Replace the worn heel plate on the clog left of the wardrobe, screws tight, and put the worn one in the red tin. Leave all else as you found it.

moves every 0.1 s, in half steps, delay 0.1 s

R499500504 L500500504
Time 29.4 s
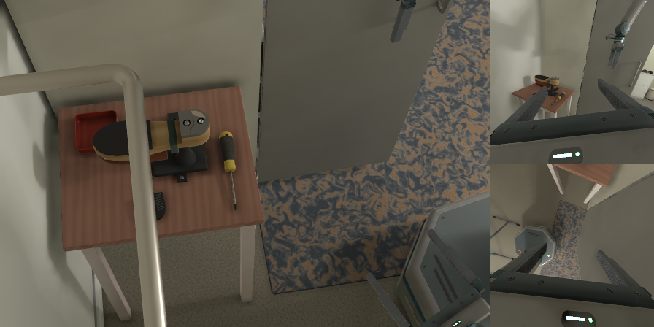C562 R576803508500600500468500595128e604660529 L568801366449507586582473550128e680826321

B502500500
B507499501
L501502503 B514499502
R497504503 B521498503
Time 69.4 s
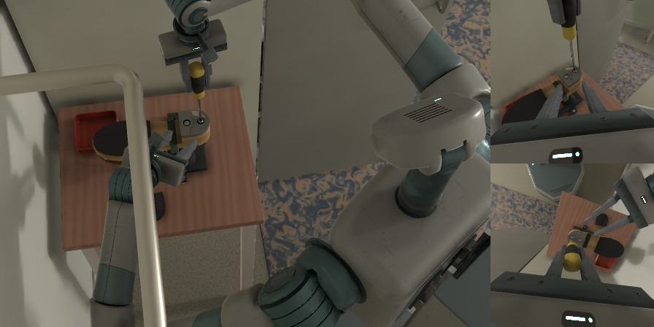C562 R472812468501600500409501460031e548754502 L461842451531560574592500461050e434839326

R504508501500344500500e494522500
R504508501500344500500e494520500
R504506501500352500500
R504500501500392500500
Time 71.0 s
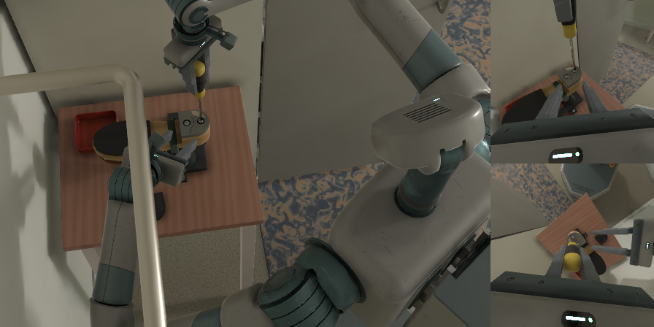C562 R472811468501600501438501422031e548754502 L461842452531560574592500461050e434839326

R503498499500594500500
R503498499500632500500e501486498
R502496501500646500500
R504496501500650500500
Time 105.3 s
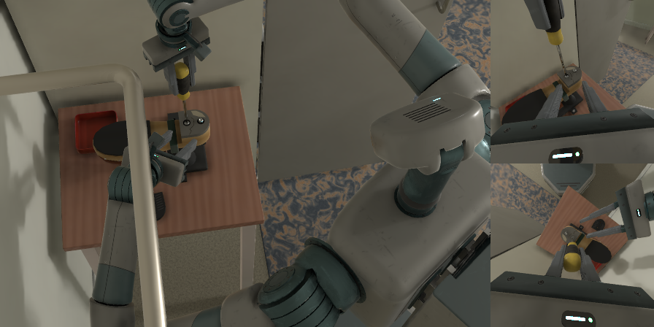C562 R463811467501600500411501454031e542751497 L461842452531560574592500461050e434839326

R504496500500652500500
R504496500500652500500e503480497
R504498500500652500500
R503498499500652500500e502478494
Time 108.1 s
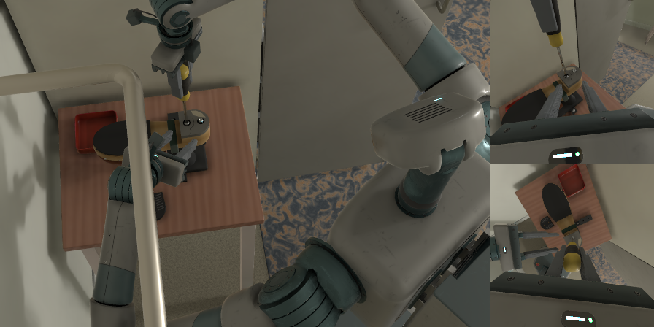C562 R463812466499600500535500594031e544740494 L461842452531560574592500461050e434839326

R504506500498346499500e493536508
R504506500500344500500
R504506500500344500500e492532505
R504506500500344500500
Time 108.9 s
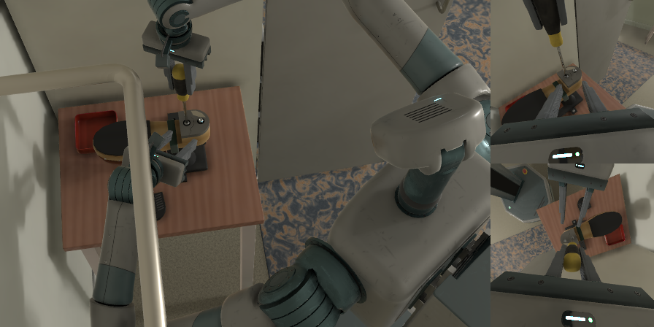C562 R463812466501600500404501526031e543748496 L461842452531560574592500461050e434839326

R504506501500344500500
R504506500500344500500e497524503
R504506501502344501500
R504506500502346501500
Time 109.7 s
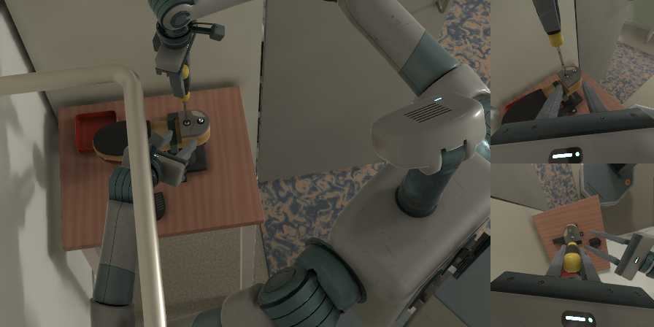C562 R463812467500600501480501402031e542754497 L461842452531560574592500461050e434839326

R504490501500518500500e499494497
R504490500500580500500e500484496
R504492500502624501500e501482496
R505494498502634501500e500484496
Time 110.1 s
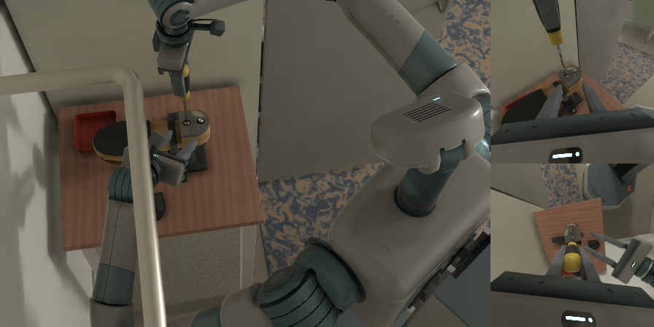C562 R463811467500600501472501404031e542754497 L461842452531560574592500461050e434839326

R503496499500604500500
R503498499500560500500
hold
hold
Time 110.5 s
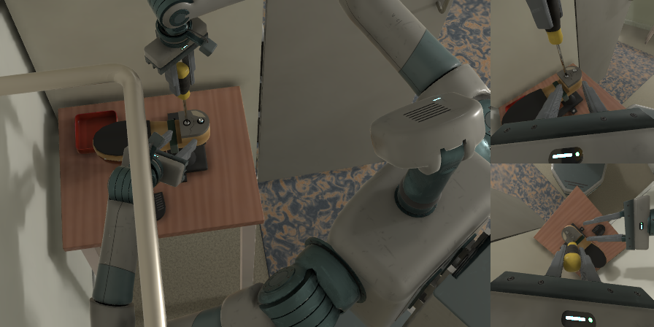C562 R463811467501600501427501432031e542751497 L461842452531560574592500461050e434839326

R504496500500502500500
hold
hold
hold
R503498499500546500500
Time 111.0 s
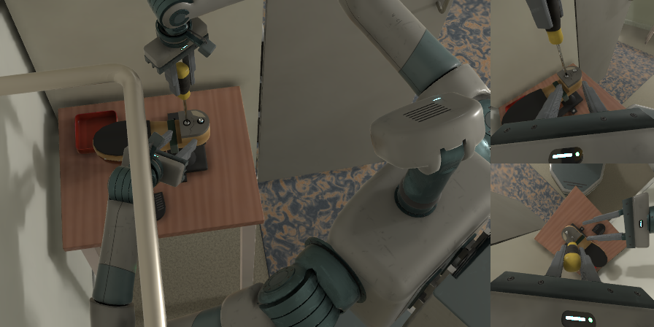C562 R464810467501600501426501433031e542751497 L461842452531560574592500461050e434839326

R503498499500592500500e500488496
R503498499500632500500
R504498500500646500500
R504498500500650500500e501482496
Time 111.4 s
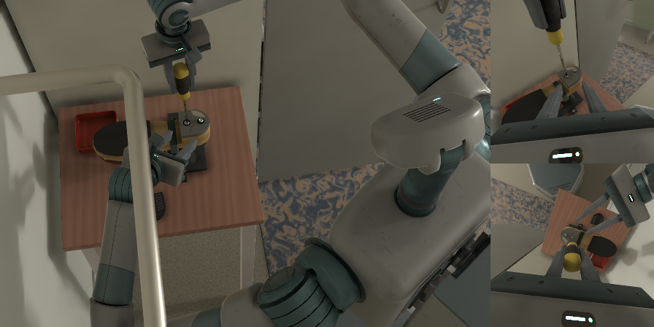C562 R463811467501600500403501474031e542750496 L461842452531560574592500461050e434839326

R504498500500650500500
R504498500500652500500
R503496499500652500500e502478494
R503498499500652500500
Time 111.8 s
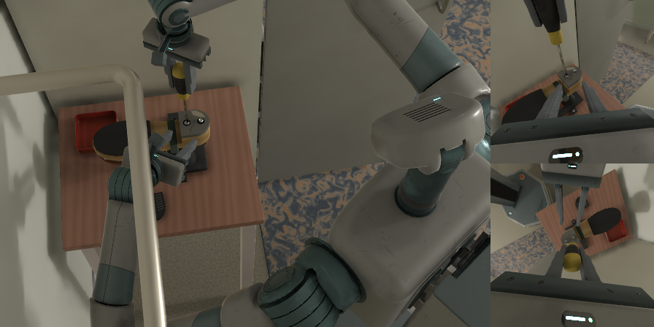C562 R464811467501600500415501553031e543747496 L461842452531560574592500461050e434839326

R503496499500652500500
R502498501500652500500e503476492
R503496499500652500500
R504498501500652500500e502470490
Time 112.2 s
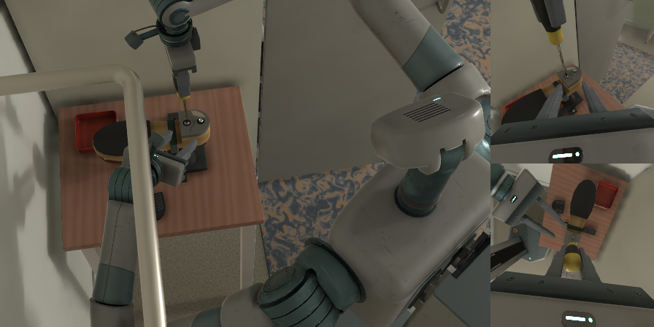C562 R463811466500600499482501598031e544743495 L461842452531560574592500461050e434839326

R504496500500652500500
R503498499500652500500
R503498499500652500500e501468485
R502498501500652500500
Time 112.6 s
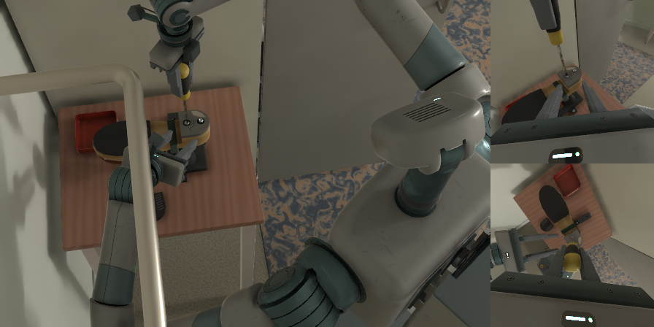C562 R463811466500600500561501580031e544738494 L461842452531560574592500461050e434839326

R504496501500652500500
R504496501499652502500e500464483
R504498500499644502500
R504504501499606502500
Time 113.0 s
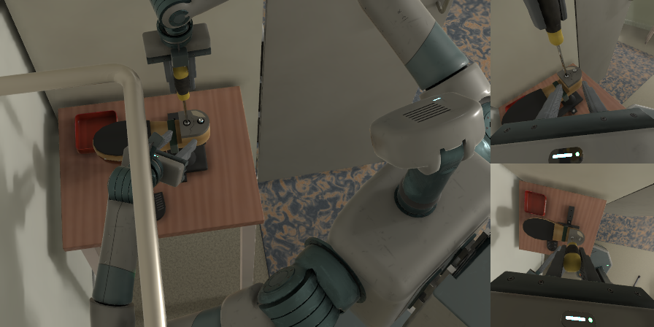C562 R463811467499600500600501509031e545732491 L461842452531560574592500461050e434839326

R503510499500554500500
R503510499500480500500
R503508499500418500500e494530511
R503506499500374500500e497542518
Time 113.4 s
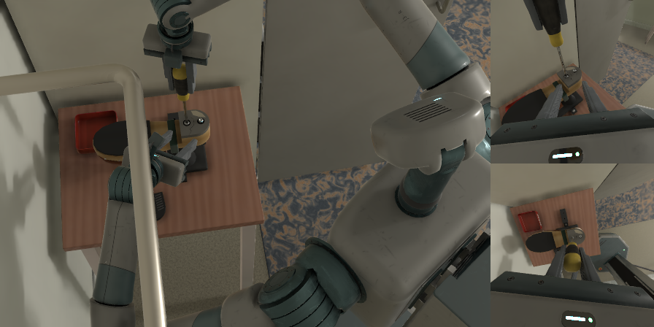C562 R463812467499600501599501484031e545730490 L461842452531560574592500461050e434839326

R504506501500356500500
R504506501498348499500e499548521
R504506501498346499500
R504506500498346499500e493540512
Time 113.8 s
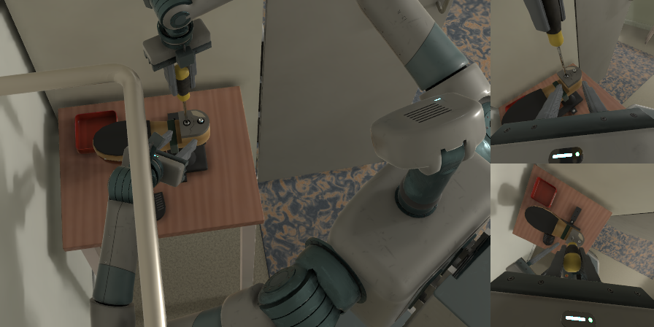C562 R463811466499600500583501556031e545735492 L461842452531560574592500461050e434839326

R504506500500346500500
R504506500500346500500
R504506500500344500500e494540511
R504506500500344500500
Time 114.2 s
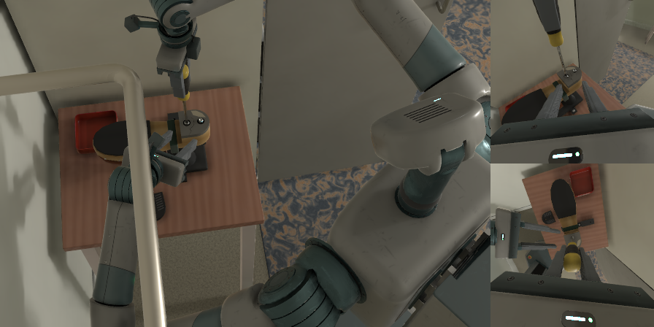C562 R463811466500600500515500599031e544740494 L461842451531560574592500461050e434839326

R504506500500344500500e492532505
R504506500500346500500
R504506501500346500500
R504506501500346500500e492534505
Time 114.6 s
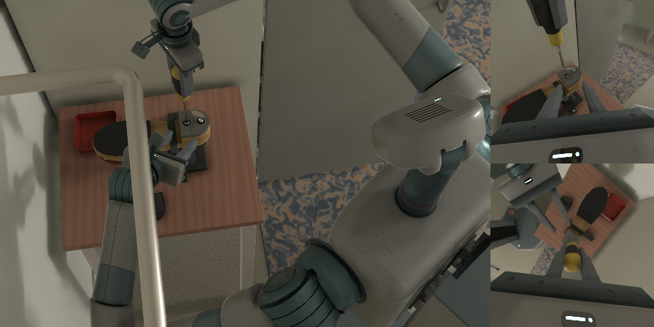C562 R463811466500600500437500578031e543745496 L461842452531560574592500461050e434839326

R504506501500344500500
R504506501500344500500e491524501
R504506500500344500500
R504506501500346500500
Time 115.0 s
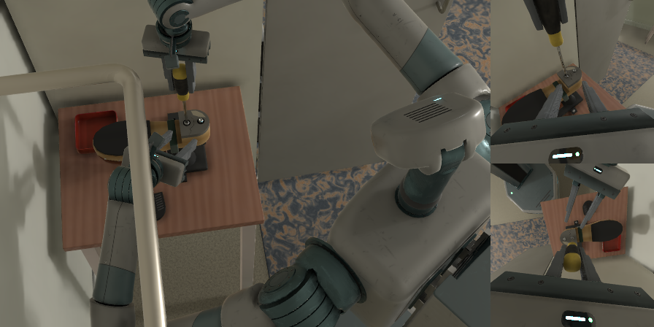C562 R463811466500600500400500506031e543749496 L461842452531560574592500461050e434839326

R504506501500346500500e495524502
R504506501500346500500
R504506501500344500500
R504506500502344501500e497522503
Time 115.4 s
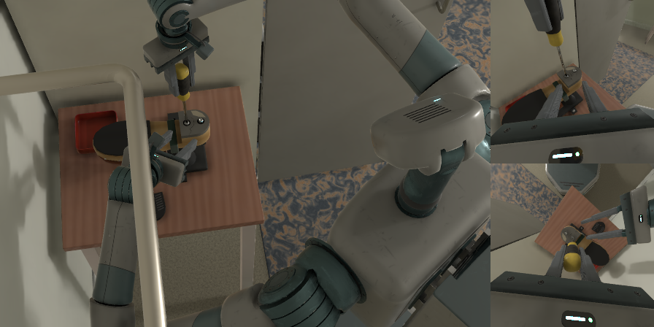C562 R463811467501600500428501430031e542751497 L461842452531560574592500461050e434839326

R504506500502352501500
R504498501500392500500
R504492501500444500500
R504490501500518500500e499494497
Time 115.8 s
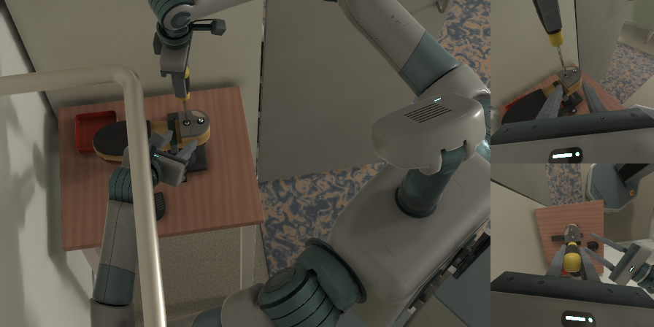C562 R463811466500600501492501400031e542754497 L461842452531560574592500461050e434839326

R504490500500580500500e498484495
R504490500502624501500e500484496
R504494500500642500500e500484496
R504498500500650500500
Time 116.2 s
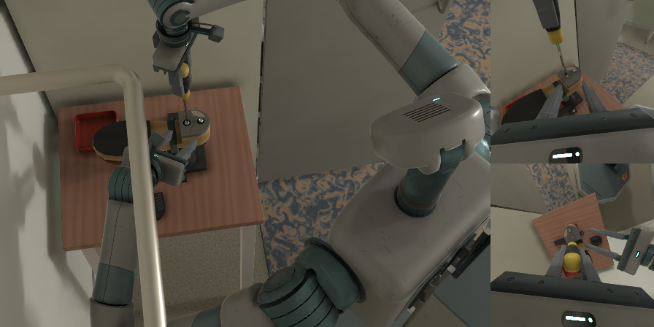C562 R464810467500600501454501411031e542752497 L461842452531560574592500461050e434839326

R503498499500652500500
R503498499500652500500e501484496
R503498499500652500500
R504496500500652500500e500476494
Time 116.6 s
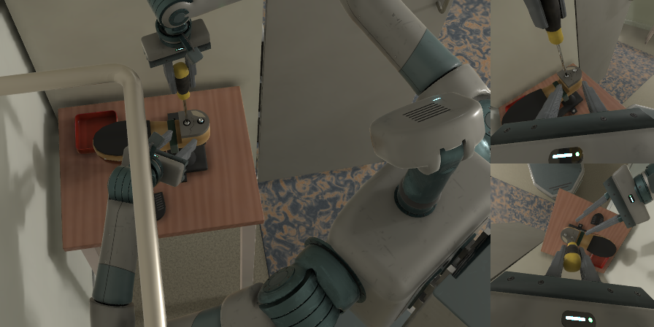C562 R463810467501600500404501474031e542750496 L461842452531560574592500461050e434839326

R504498500500652500500
R504496500500652500500
R503498499500652500500e502478494
R503498499500652500500
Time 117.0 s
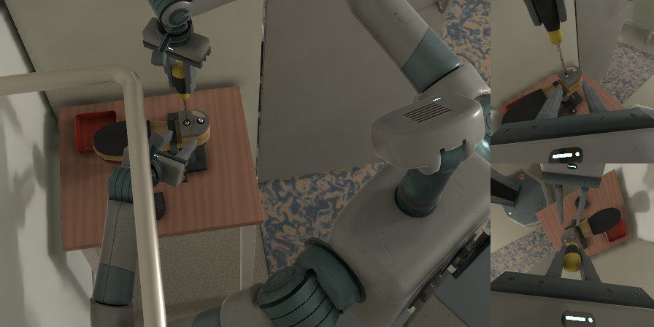C562 R463810467501600500415501553031e543746496 L461842452531560574592500461050e434839326

R503498499500652500500
R503496499500652500500e503476492
R504498500500652500500
R502498501500652500500e502468488
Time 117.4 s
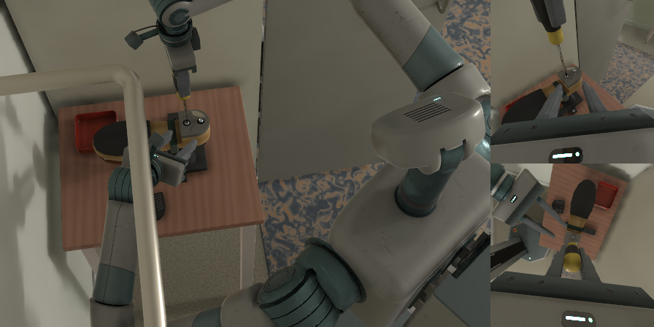C562 R463811466500600500482500598031e544742495 L461842452531560574592500461050e434839326

R504498500500652500500
R502496501500652500500
R503496499499652502500e500470487
R504498501499652502500
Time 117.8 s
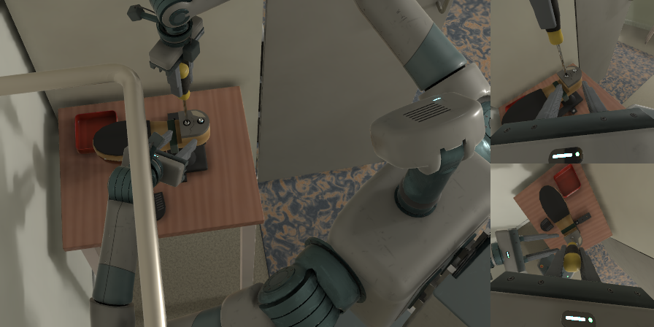C562 R463811466500600500561500580031e544737493 L461842452531560574592500461050e434839326

R504496500499652502500e500464483
R504496501500652500500
R502496501500646500500e496464477
R502498501500606500500
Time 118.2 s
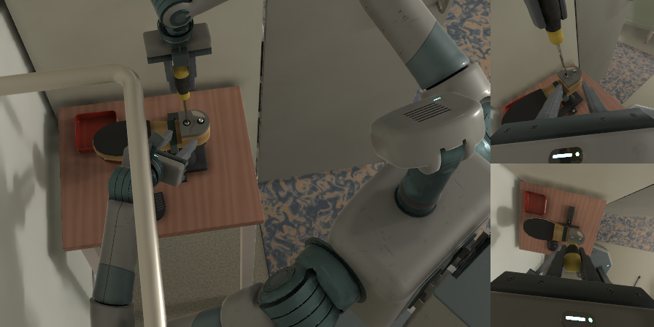C562 R463811467499600500600501509031e545731491 L461842452531560574592500461050e434839326

R502498501500562500500
R504498500
hold
hold
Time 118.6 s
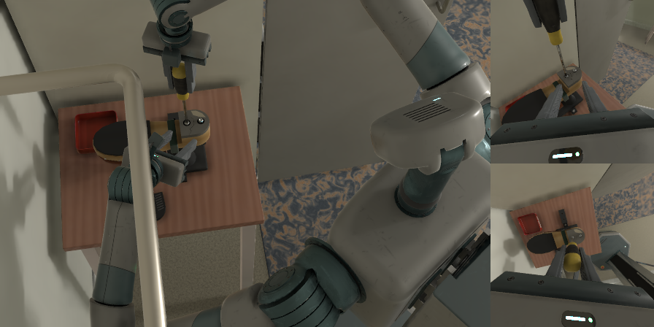C562 R463811467500600500596501473031e545728489 L461842452531560574592500461050e434839326

hold
R503504499
R503510499499492502500
R503512499499454502500
R504508500500410500500e497532514
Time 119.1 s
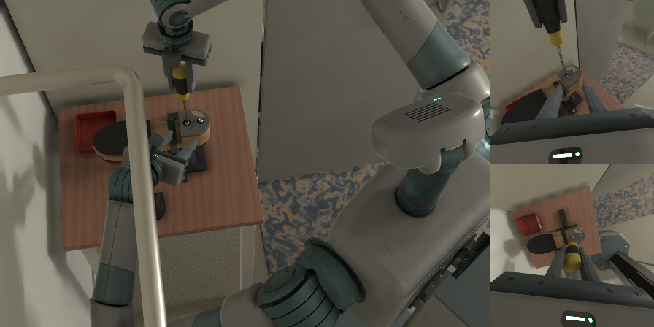C562 R463811467499600500596501473031e545728489 L461842452531560574592500461050e434839326

R503508499500374500500e496540518
R503506499500356500500e496544518
R504506501500348500500
R504506501498346499500e496546518
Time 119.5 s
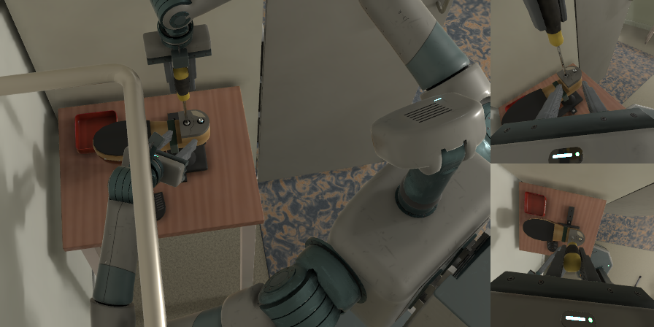C562 R463811466499600501596501528031e545732491 L461842452531560574592500461050e434839326

R504506501498346499500
R504506500498348499500
R504506500500348500500e493540512
R504506500500346500500
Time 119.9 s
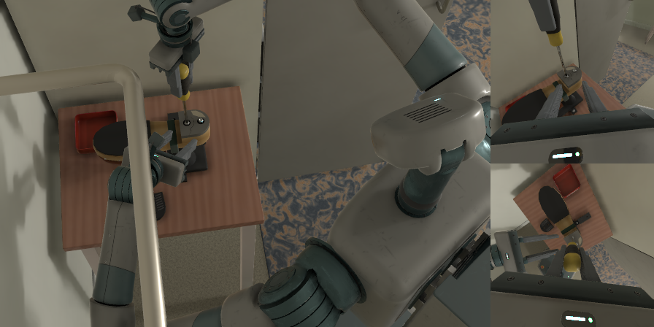C562 R463811467500600500544500590031e544738494 L461842452531560574592500461050e434839326

R504506500500346500500e493534508
R504506500500346500500
R504506500500346500500e493534506
R504506500500346500500
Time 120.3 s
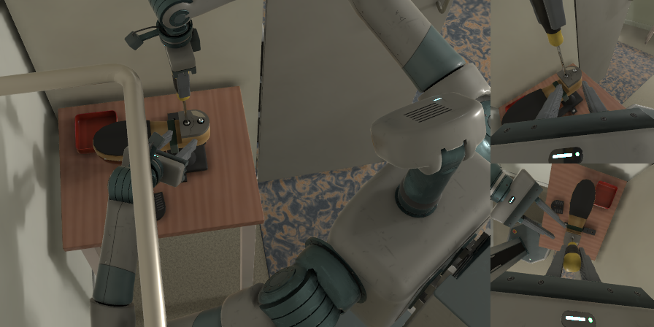C562 R463811466500600500464500593031e544743495 L461842452531560574592500461050e434839326

R504506500500346500500e492530504
R504506501500346500500
R504506501500346500500e491524501
R504506501500346500500
